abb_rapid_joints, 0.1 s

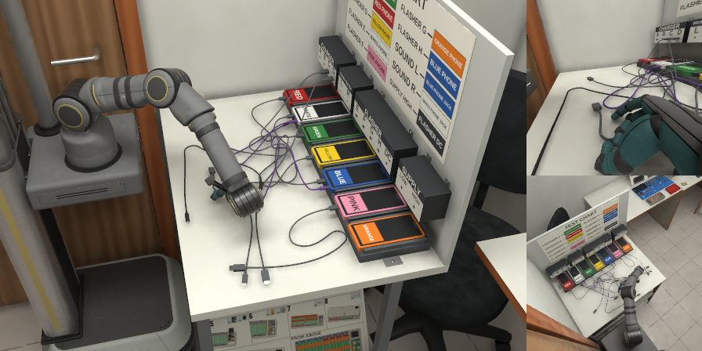R joints 25 64 -31 74 -124 -107 77, 364 -166 808, -55 50 -67, 64 77 4, 24, tips 14 20 90, 18 76 105, 4 35 92. Torso joints 487. Base. Camera 253 -1234 1760, 16 74 -65, 97 -22 -1
MoveAbsJ [25.2,64.4,-30.7,74.3,-123.8,-107.1,77.2], vmax, fine, tool0;
g_MoveTo 23.7;
Set_thumb [14.2,19.6,90.4];
Set_index [17.6,76.4,105.2];
Set_middle [4.2,35.4,92.3];
Set_torso [487.3];
Set_base [0.0,0.0,0.0];

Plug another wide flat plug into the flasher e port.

MoveAbsJ [25.1,64.4,-30.7,74.3,-123.9,-107.2,77.4], vmax, fine, tool0;
g_MoveTo 25.5;
Set_thumb [14.2,19.5,90.4];
Set_index [17.6,76.7,105.2];
Set_middle [4.2,38.0,93.9];
Set_base [-0.1,0.0,0.0];
